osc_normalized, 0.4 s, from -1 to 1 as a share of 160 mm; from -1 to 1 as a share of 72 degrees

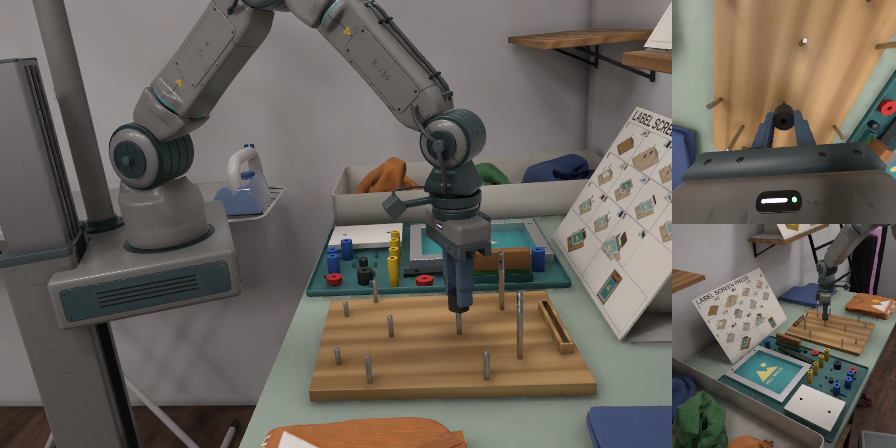R 466 -360 887, 0 0 -100, 0 100 0, 27. Base. Camera 148 -1045 1256, 20 93 -32, 96 -25 -10

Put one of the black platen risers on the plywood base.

[-0.002, 0.006, -0.116, 0.000, 0.000, 0.007, 1.00, 0.000, 0.000, 0.000]
